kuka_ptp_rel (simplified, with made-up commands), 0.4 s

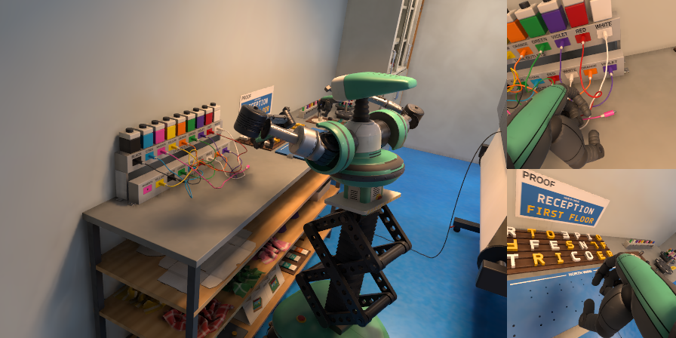R joints -15 93 44 127 67 -74 68, 495 -337 222, 24 11 -97, 90 -41 17, 13, tips 17 27 106, 17 66 108, 7 44 74, -10 40 66, -21 39 60. L joints 132 56 -116 139 60 -78 129, 454 126 132, 22 -32 -92, -82 -57 0, 13, tips 17 -27 106, 17 -67 108, 6 -44 74, -10 -40 66, -21 -39 60. Torso joints 212. Base. Camera -738 1389 756, 64 -66 -39, -68 -72 9

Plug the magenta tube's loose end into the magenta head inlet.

R: PTP_REL {A1 0.14, A2 -0.01, A3 0.12, A4 0.16, A5 0.06, A6 -0.21, A7 0.06}
R: GRIP(13.2)
L: PTP_REL {A1 -9.94, A2 -6.03, A3 -6.18, A4 -5.94, A5 -13.89, A6 5.72, A7 6.34}
L: GRIP(12.8)
